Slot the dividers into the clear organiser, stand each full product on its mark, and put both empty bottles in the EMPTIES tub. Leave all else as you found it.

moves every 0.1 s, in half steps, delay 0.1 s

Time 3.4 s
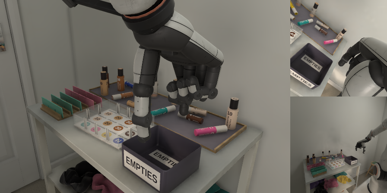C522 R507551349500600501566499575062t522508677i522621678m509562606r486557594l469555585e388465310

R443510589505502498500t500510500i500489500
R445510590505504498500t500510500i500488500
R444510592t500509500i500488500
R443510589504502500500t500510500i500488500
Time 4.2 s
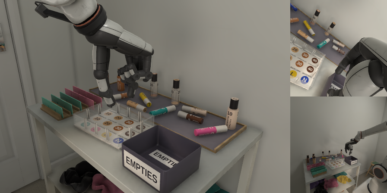C522 R482556389504600504569495572022t522533677i522590679m509562606r486557594l469555585e384467295

R442510591504502500500t500512500i500494500
R441510593504502500500t500512500
R444510592505502498500t500508498i501488497m500500498r500501499l501500498
R444512592504502500500t500501499i500499499m500500499r500501500l501500500
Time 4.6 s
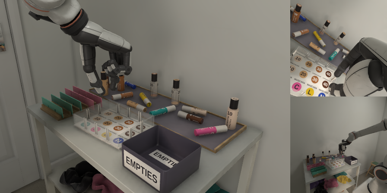C522 R470558409505600505571493570003t522548677i523582678m509562605r486557593l470555585e394466295

R442512591504502500500t500501500r500500501
R443512589504502500500m500500501
R442512591504502500500
R445512590504504500500
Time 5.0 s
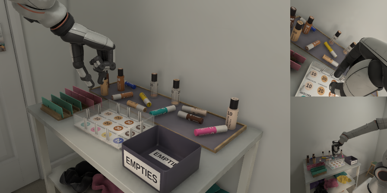C522 R458561429506600506572491569003t522548677i523584678m509562606r486557594l470555585e402464306

R445510588
R443510587504502500500
R445510588505502498500
R445512588505502498500
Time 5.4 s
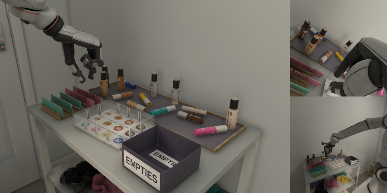C522 R445563449508599508574489567003t522549677i523584678m509562606r486557594l470555585e406464323

R448510582504502500500
R450508577504502500500
R459506565
R467506551
